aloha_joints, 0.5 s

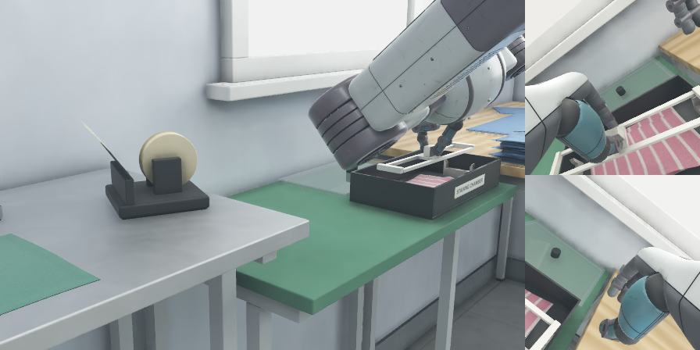R joints 15 40 24 118 50 -76 -4, 580 -509 157, 11 1 -99, 99 11 11, 41, tips 21 27 153, 30 89 155, 6 89 154. L joints 74 -3 -86 104 5 -111 90, 522 -292 112, 15 2 -99, -99 -6 -15, 2, tips 21 -41 153, 25 -71 155, 9 -55 79. Torso joints 481. Base. Camera -52 900 375, 64 -72 -25, -75 -67 0
[1.285, -0.055, -1.502, 1.820, 0.086, -1.932, 1.564, 0.02, 0.021, -0.041, 0.153, 0.025, -0.071, 0.155, 0.009, -0.055, 0.079, 0.267, 0.704, 0.426, 2.066, 0.873, -1.325, -0.066, 0.35, 0.021, 0.027, 0.153, 0.030, 0.089, 0.155, 0.006, 0.089, 0.154, 0.481, 0.000, 0.000, 0.000]

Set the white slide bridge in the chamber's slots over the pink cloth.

[1.296, -0.064, -1.513, 1.813, 0.098, -1.938, 1.585, 0.00, 0.023, -0.055, 0.148, 0.027, -0.057, 0.150, 0.009, -0.055, 0.079, 0.267, 0.703, 0.427, 2.066, 0.875, -1.325, -0.066, 0.35, 0.022, 0.027, 0.153, 0.030, 0.089, 0.155, 0.006, 0.089, 0.154, 0.481, 0.000, 0.000, 0.000]
